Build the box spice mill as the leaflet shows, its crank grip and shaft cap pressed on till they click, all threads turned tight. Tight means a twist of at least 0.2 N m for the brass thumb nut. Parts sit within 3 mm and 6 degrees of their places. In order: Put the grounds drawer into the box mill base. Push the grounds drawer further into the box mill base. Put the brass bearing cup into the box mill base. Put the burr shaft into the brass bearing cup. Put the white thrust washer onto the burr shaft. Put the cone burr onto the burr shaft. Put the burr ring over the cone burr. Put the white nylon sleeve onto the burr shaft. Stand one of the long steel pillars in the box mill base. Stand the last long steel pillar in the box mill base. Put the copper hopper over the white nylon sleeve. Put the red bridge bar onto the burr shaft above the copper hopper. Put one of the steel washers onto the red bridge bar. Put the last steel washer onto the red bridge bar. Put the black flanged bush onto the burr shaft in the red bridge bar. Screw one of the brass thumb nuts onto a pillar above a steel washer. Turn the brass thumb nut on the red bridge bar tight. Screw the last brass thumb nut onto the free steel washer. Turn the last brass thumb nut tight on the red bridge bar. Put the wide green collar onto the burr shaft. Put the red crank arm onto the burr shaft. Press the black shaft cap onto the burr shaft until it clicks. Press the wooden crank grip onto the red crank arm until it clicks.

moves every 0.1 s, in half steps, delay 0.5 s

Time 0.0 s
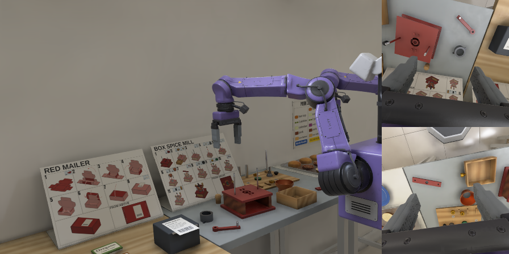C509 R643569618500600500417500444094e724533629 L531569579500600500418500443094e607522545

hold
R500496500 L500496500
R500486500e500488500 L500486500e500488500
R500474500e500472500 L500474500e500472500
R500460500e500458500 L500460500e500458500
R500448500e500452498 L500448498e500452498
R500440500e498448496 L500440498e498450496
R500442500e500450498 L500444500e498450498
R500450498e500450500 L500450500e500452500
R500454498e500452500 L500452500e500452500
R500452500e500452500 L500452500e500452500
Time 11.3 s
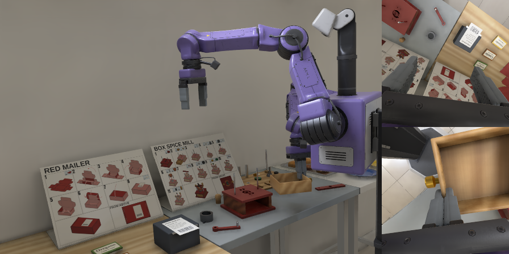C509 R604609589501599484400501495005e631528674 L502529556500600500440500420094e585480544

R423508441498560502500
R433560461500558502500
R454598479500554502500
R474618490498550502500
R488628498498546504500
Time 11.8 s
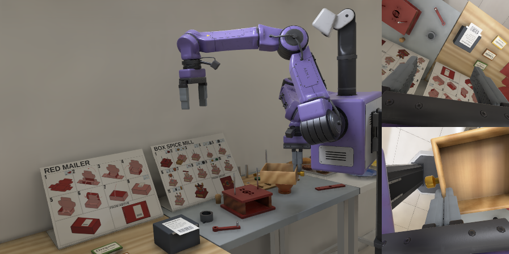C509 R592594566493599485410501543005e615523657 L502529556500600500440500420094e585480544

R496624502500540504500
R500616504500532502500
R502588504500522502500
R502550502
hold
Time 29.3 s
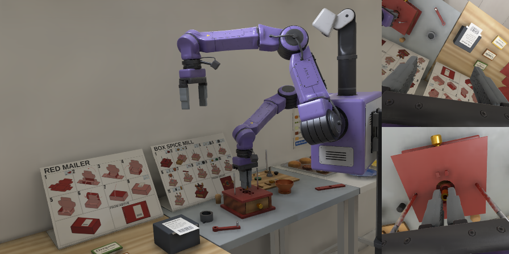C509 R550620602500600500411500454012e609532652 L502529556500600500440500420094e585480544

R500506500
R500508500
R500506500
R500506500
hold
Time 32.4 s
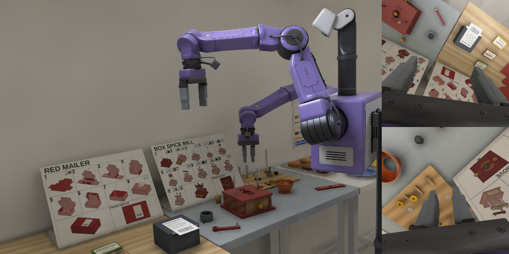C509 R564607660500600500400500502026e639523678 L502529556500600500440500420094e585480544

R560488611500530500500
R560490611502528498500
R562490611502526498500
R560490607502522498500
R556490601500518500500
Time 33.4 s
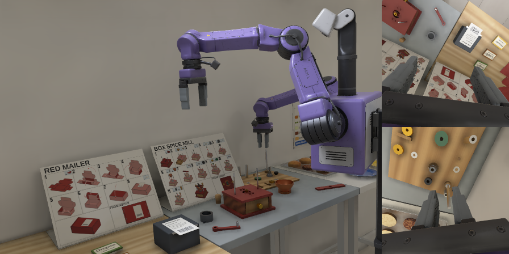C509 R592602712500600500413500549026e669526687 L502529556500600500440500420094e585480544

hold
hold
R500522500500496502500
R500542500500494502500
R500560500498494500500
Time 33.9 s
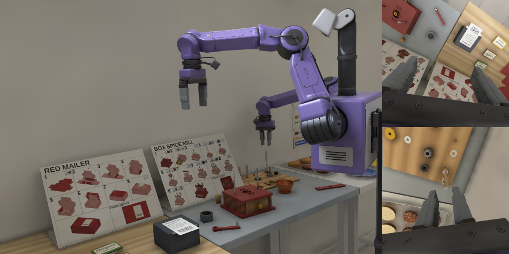C509 R596601720500600500415500553026e671526687 L502529556500600500440500420094e585480544

R500560500
R498554500
R500542500
R500524500
hold
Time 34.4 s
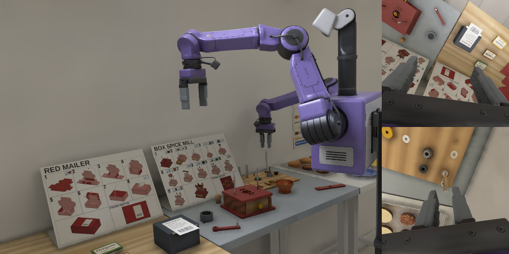C509 R596606720500600500414499550026e671528687 L502529556500600500440500420094e585480544

hold
hold
R500500500500500500474
hold
hold
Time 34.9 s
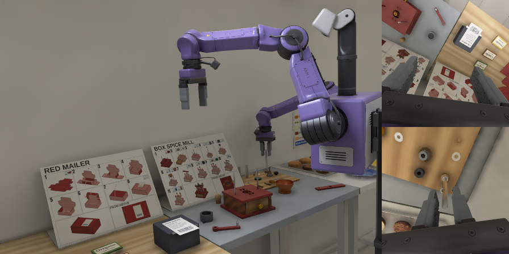C509 R596616720500600500413500550026e668532688 L502529556500600500440500420094e585480544

hold
R500480498
R500444498
R492422478
R479426442
R466448409
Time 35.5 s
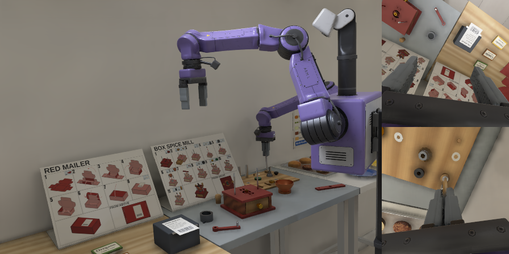C509 R596616720500600500413500550007e668532688 L502529556500600500440500420094e585480544

R458468391500502500500
R456482385500502500500
R454488383
R456490383
R456490383498502500500
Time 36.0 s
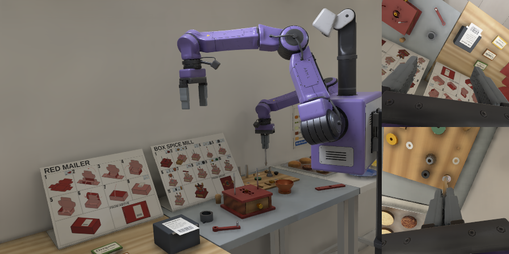C509 R594604713500600500413500550007e670527687 L502529557500600500440500420094e585480544

R456490383
R456490383
R456490383500502500500
R456490383
R456490383
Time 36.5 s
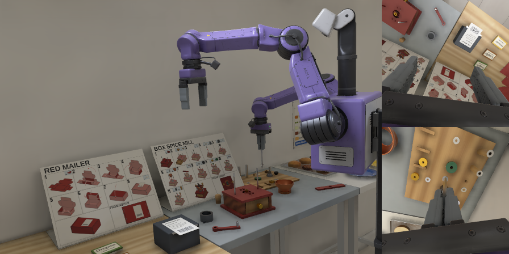C509 R583600687500600501414500551007e665522685 L502529556500600500440500420094e585480544

R456490383498502502500
R456490383
R454490385
R454490383
R454490383498502500500
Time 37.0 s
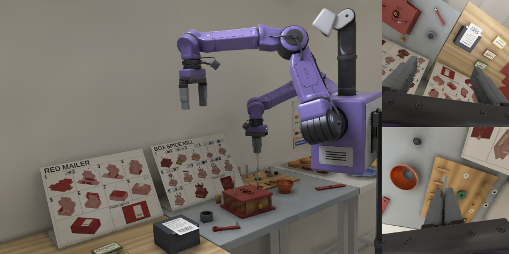C509 R573597660500600501415500552007e652518681 L502529556500600500440500420094e585480544

R456490383
R456488385
R458490389500502502500
R458490395
R469492421
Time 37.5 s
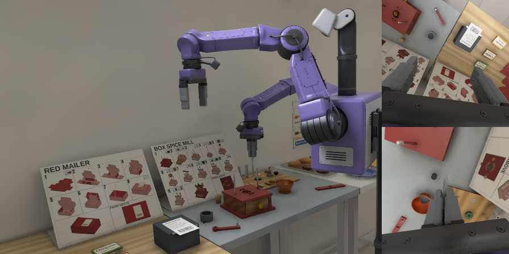C509 R562595632500600500415500553007e635517672 L502529556500600500440500420094e585480544

R481494456
hold
hold
hold
hold
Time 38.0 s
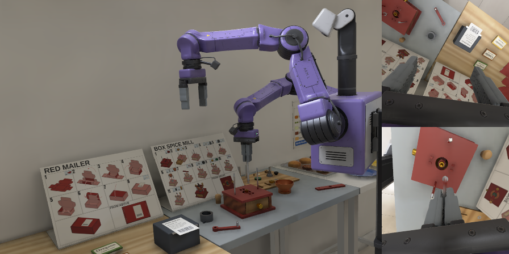C509 R552593606500600500416500554007e618517657 L502529556500600500440500420094e585480544

hold
hold
R500504498
R498508498
R498512496
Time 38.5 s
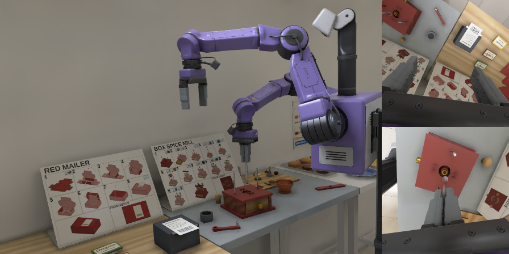C509 R551592603500600500416500554007e616517653 L502529557500600500440500420094e585480544

R498512496
R498510494
R498510496
R498510496
R498510498
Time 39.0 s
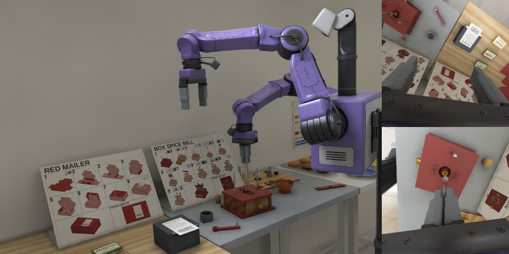C509 R551593603500600500416500554007e615518653 L502529556500600500440500420094e585480544

R500510498
R500510500
R502508500
R500506500
R500506500
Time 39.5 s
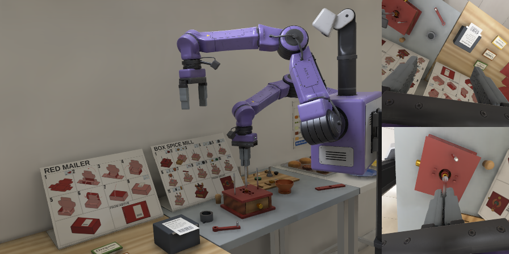C509 R550596602500600500416500554007e614519652 L502529556500600500440500420094e585480544

R500506500
R500508500
R500508500
R500508500
R502508500
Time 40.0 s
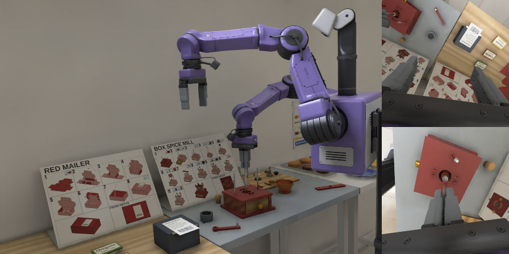C509 R550598602500600500416500554007e613520652 L502529556500600500440500420094e585480544

R502508500
R500506500
R500504500
hold
hold
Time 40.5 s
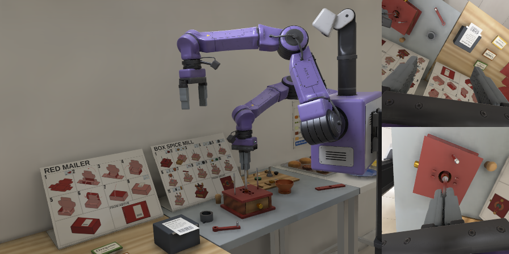C509 R550600602500600500416500554007e613521652 L502529556500600500440500420094e585480544

R500500500500500500537
hold
hold
hold
R500480500
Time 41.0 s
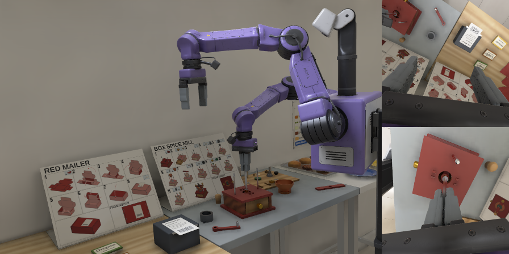C509 R550601602500600500416500554007e613522652 L502529556500600500440500420094e585480544

R500444500
R502410506
R506394514
R513414540500504498500
R523460576500508498500
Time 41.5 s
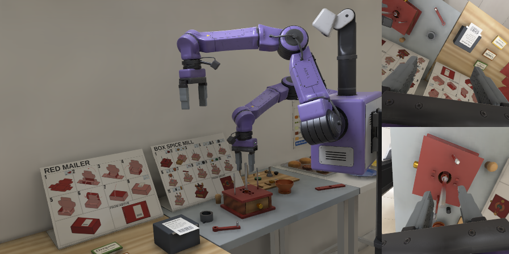C509 R550601602500600500416500554044e613522652 L502529556500600500440500420094e585480544

R530506605500510498500
R534534615500512500500e555506567
R534546615500512500500e555510563
R534550611500514500500
R534550609500516498500
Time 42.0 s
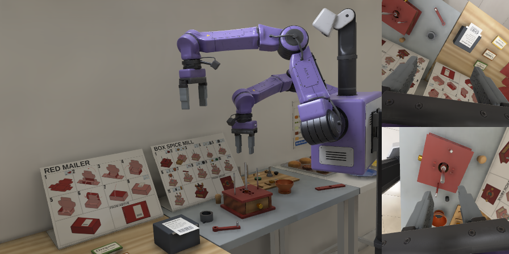C509 R551582606500600500417500555044e618514654 L502529556500600500440500420094e585480544

R534550609502516498500
R532550609502516500500
R532550611502518500500
R534550611500518500500
R534550611500518500500
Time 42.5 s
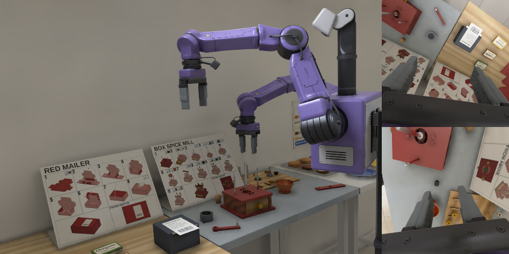C509 R559591632499600499423500563044e631515668 L502529556500600500440500420094e585479544

R534550609500518500500
R532550609502518500500
R532550609502518500500
R532550609502516500500
R534550611500516500500
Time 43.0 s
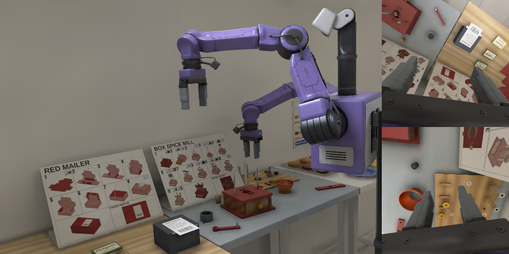C509 R567602658500600499432500574044e643521679 L502529556500600500440500420094e585479544

R532550611500514500500
R534550609500514500500
R532550609502512500500
R530554601502512500500
R526562588502510500500
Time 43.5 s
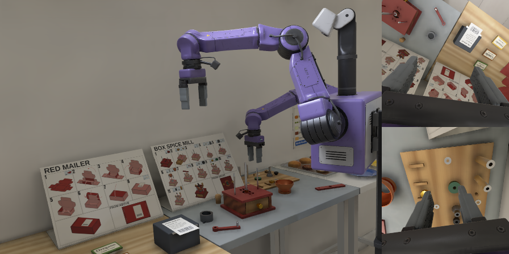C509 R574614684500600500443500582044e652528685 L502529556500600500440500420094e585479544

R519552560
R509530532
hold
hold
hold
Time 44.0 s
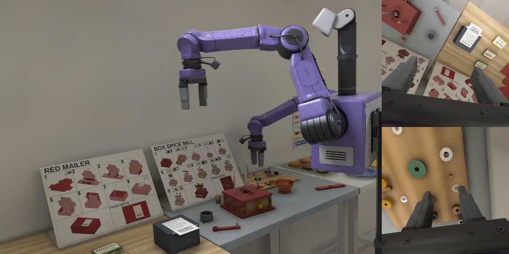C509 R582627709500600499452501588044e656536687 L502529556500600500440500420094e585479544

R500500498
hold
R500502500500502500488
R500504500
R500508498
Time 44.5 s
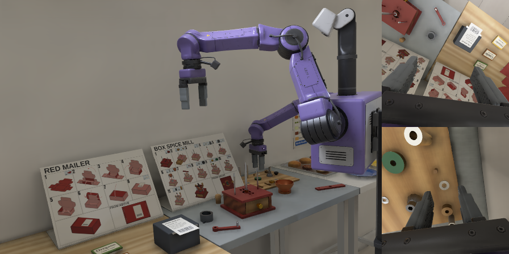C509 R584632715500600500454500589044e654540688 L502529556500600500440500420094e585479544

R500510498
R500512500
R500512500
R500514500
R500512500
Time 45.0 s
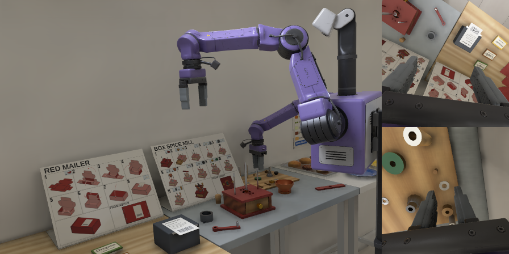C509 R584633715500600500454500589032e654541688 L502529556500600500440500420094e585479544

R500512500
R500512500
R500512500
R500512500
R500510500
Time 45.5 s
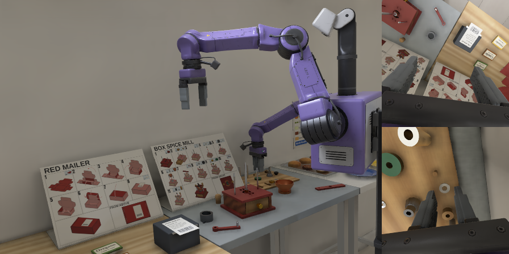C509 R584636714500600500454500589032e654542688 L502529556500600500440500420094e585479544

R500508500
R500506500
hold
R500504500
R500504500
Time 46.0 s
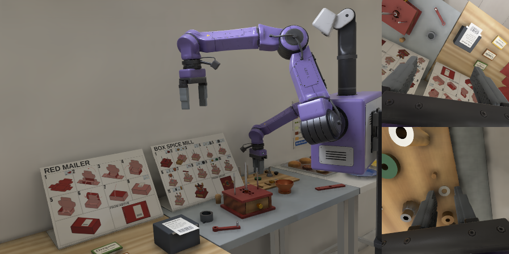C509 R584638715500600500454500589032e653544687 L502529556500600500440500420094e585479544

hold
hold
hold
R500500500
hold
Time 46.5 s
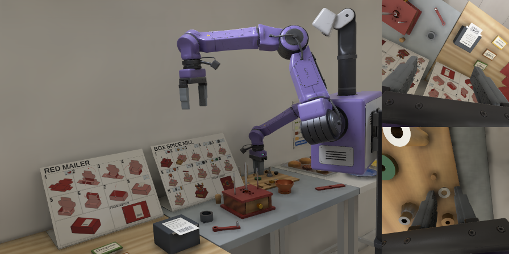C509 R584640715500600500454500589032e652544687 L502529556500600500440500420094e585479544

hold
hold
hold
hold
R500500500500500500468
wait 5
R498464492500496500500
R494430478500492500500
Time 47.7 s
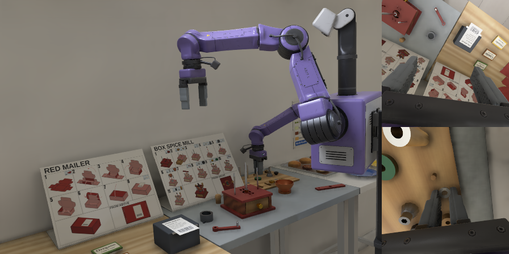C509 R584640715500600500454500589018e652544687 L502529556500600500440500420094e585479544

R483414446500484500500
R476426414498478498500
R468440393498470498500
R464448385498464498500
R462454383500460500500
R462454381500458500500
R464454381498456500500
